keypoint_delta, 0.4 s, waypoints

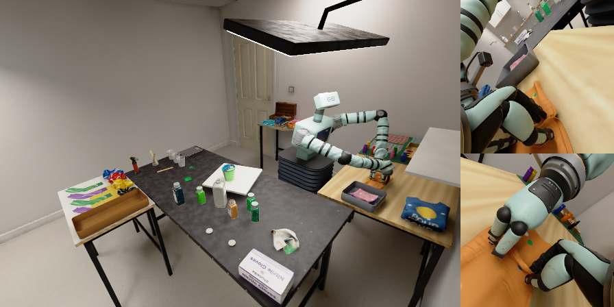R 1038 911 1281, 1 100 1, 80 -2 60, 0, tips 13 27 105, 17 40 105, 2 39 105. L 986 911 1342, -1 100 -1, 63 1 78, 19, tips 13 -13 104, 18 -43 106, 3 -46 105. Base. Camera 1704, -3 42 91, 100 8 0

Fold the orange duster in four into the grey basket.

R500504499501500501501499501t502523491i499486493m501495497 L501504501488499486511500515t502476495i498513494m500506497
